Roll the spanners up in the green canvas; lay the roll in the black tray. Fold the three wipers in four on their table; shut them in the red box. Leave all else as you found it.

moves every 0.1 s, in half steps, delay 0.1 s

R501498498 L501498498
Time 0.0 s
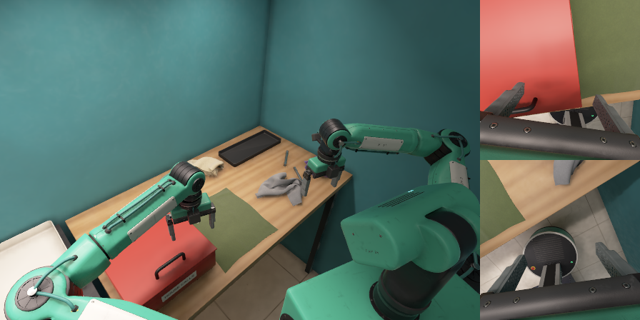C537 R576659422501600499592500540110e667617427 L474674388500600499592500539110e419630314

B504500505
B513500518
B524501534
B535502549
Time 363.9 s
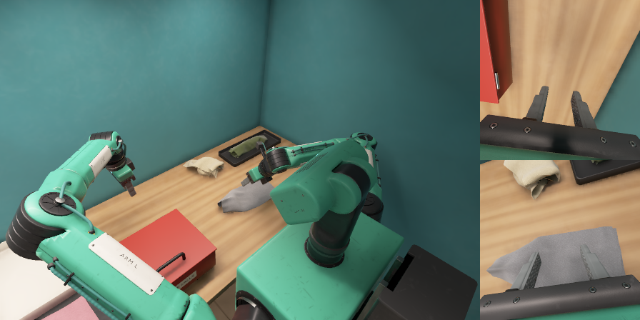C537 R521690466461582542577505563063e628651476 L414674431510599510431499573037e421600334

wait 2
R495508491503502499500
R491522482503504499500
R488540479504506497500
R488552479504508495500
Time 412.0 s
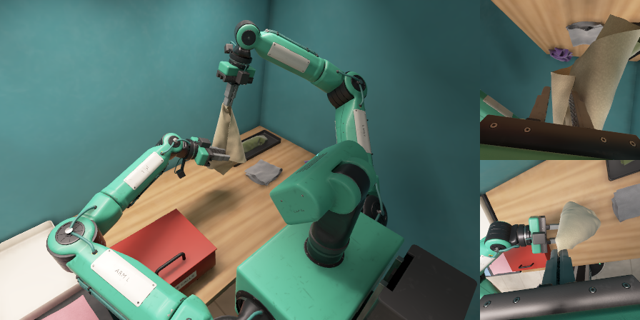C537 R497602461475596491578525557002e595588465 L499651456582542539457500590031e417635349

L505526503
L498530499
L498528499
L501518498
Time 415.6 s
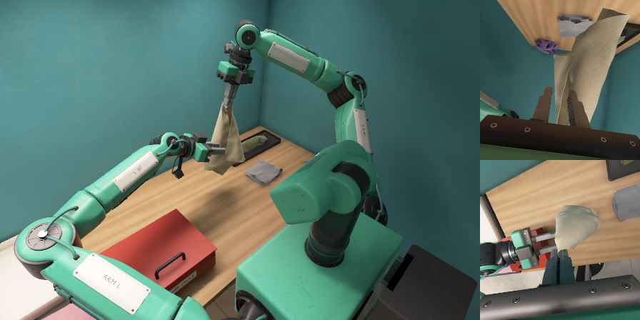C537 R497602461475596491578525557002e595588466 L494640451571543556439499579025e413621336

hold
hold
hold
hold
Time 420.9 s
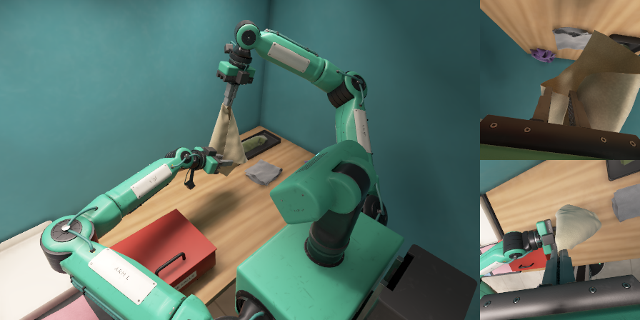C537 R497602461475596491578525557002e595588466 L500658458572542556439499579025e416631345

hold
hold
L501498498
hold
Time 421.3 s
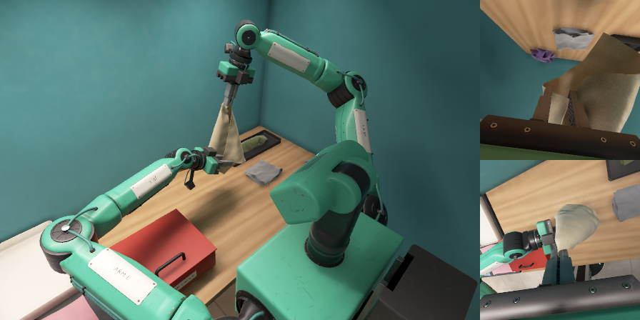C537 R497602461475596491578525557002e595588466 L500658458572542555439499579025e416631346

hold
hold
hold
hold
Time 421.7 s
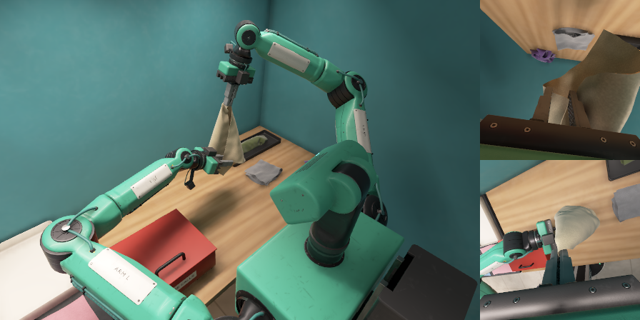C537 R497602461475596491578525557002e595588466 L500658458572542555439499579025e416631346

hold
hold
hold
hold
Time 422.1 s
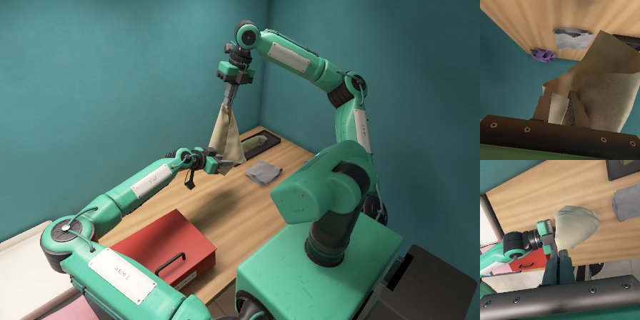C537 R497602461475596491578525557002e595588466 L501658458572542555439499579025e416631346

hold
hold
hold
hold
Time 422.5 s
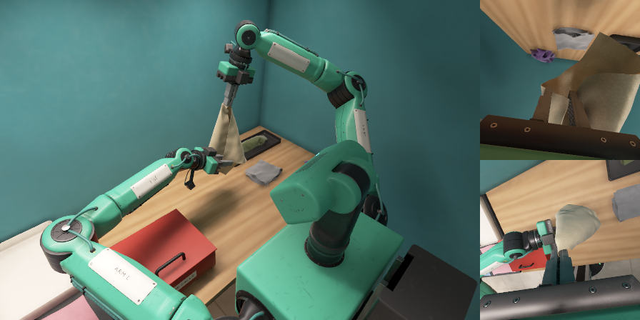C537 R497602461475596491578525557002e595588466 L501658458572542555439499579025e416631346

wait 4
L494500495500500500494
L489502495
L491502496500500500494
L495500497500500500494
L499498497500500500495
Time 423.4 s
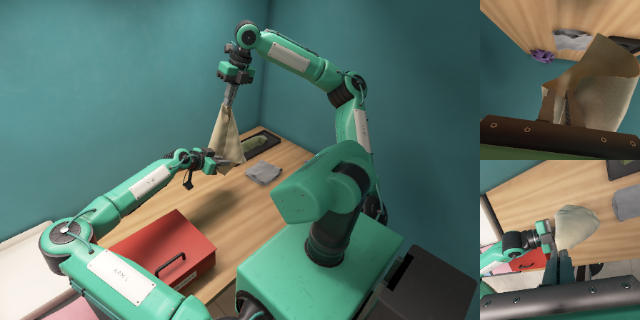C537 R497602461475596491578525557002e595588466 L499659458572543555439500579013e415632345

L501498498500500500496
L502498496500500500497
L500500496500500500497
hold
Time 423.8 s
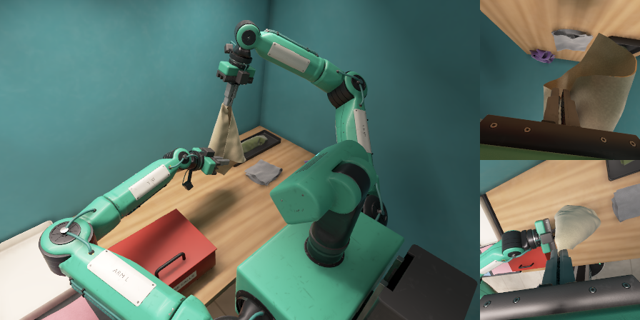C537 R497602461475596491578525557002e595588466 L499659458572543555439500579002e415632345

L501498498500500500497
hold
hold
L499498497500500500504
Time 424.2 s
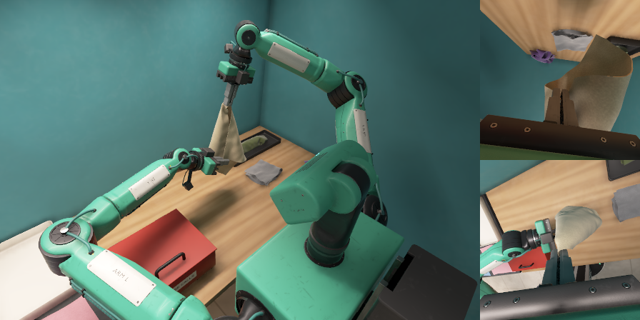C537 R497602461475596491578525557002e595588466 L499659458572543555439500579002e415632345

hold
hold
L502498496
hold
hold
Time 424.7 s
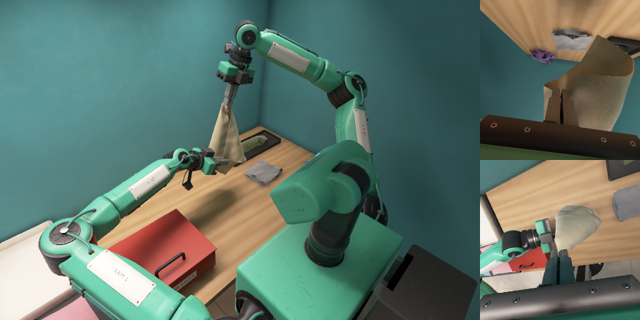C537 R497602461475596491578525557002e595588466 L499659458572543555439500579002e415632345

hold
hold
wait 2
Le496540503
Le496566505
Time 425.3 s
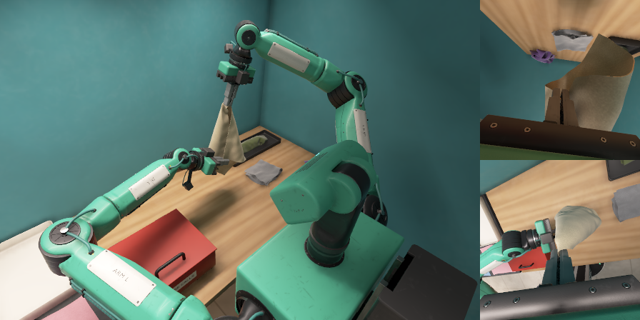C537 R497602461475596491578525557002e595588466 L499659458572543555439500579002e415632345

Re497498501 L499500497e499572506
Le504570506
Le505574507
L499498497e512576512
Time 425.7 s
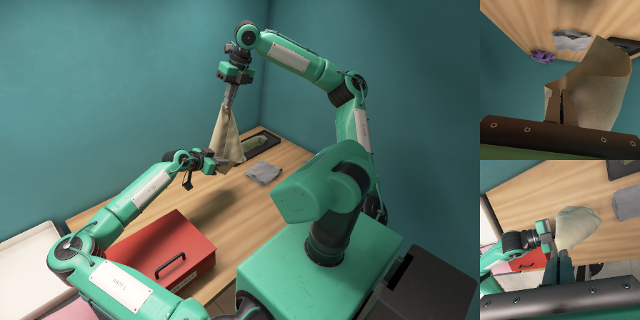C537 R497602461475596491578525557002e595588465 L499659458572543555439500579002e415649346

R499498497496514498500 L498496495499490502500e505544503
R499500502493530496500 L496492489496476503500
R498502504490538497500 L497480479496470505500
R497504505490542497500 L498474468495470506500e483428472
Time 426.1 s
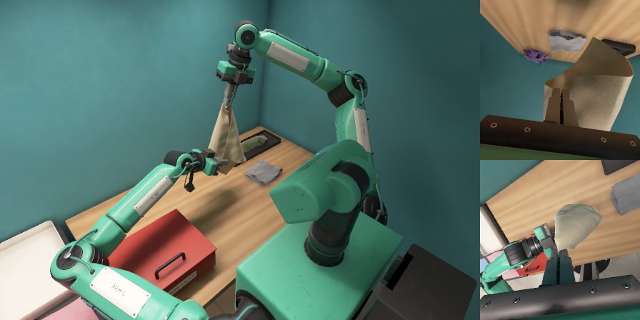C537 R497603462475596491587526541002e595587465 L498657456562545564429500570002e414648343

R496508509489542495500 L500472464493468505500
R492510512489542495500 L500472464494468504500
R490510511488546497500e493492496 L503472466494470504500
R488512510488548497500e495490496 L506476465492468503500
